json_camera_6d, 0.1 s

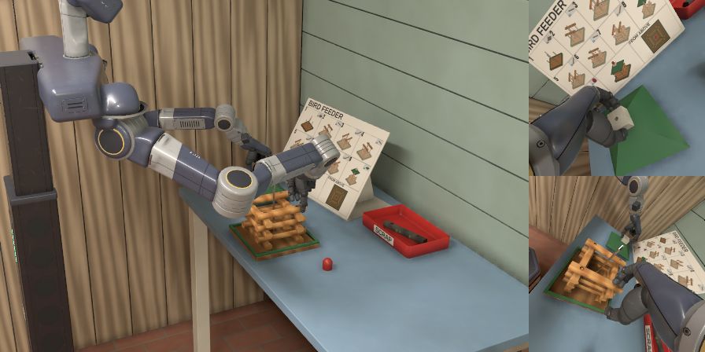R 95 72 1990, -2 89 46, -29 -45 85, 47, tips 15 16 124, 23 77 125, 7 78 125, -10 41 64, -22 39 57. L -16 -6 2373, -1 92 40, -91 16 -38, 35, tips 15 -21 124, 24 -71 125, 6 -71 125, -10 -41 64, -21 -39 58. Base. Camera 1021, 1 -92 -40
{"right": {"position": [0.095, 0.072, 1.990], "rotation": [-0.957, 0.114, -0.268, -0.290, -0.449, 0.845], "gripper": 0.047, "thumb": [0.015, 0.016, 0.124], "index": [0.023, 0.077, 0.125], "middle": [0.007, 0.078, 0.125], "ring": [-0.010, 0.041, 0.064], "little": [-0.022, 0.039, 0.057]}, "left": {"position": [-0.016, -0.006, 2.373], "rotation": [0.411, 0.368, -0.834, -0.912, 0.160, -0.379], "gripper": 0.035, "thumb": [0.015, -0.021, 0.124], "index": [0.024, -0.071, 0.125], "middle": [0.006, -0.071, 0.125], "ring": [-0.010, -0.041, 0.064], "little": [-0.021, -0.039, 0.058]}, "base": [0.000, 0.000, 0.000]}

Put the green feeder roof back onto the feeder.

{"right": {"position": [0.124, 0.107, 1.967], "rotation": [-0.989, 0.049, -0.138, -0.146, -0.438, 0.887], "gripper": 0.047, "thumb": [0.015, 0.016, 0.124], "index": [0.023, 0.077, 0.125], "middle": [0.007, 0.078, 0.125], "ring": [-0.010, 0.041, 0.065], "little": [-0.021, 0.039, 0.059]}, "left": {"position": [-0.016, -0.006, 2.373], "rotation": [0.411, 0.368, -0.834, -0.912, 0.160, -0.378], "gripper": 0.020, "thumb": [0.017, -0.043, 0.118], "index": [0.023, -0.059, 0.122], "middle": [0.006, -0.059, 0.121], "ring": [-0.010, -0.041, 0.061], "little": [-0.020, -0.039, 0.056]}, "base": [0.000, 0.000, 0.000]}
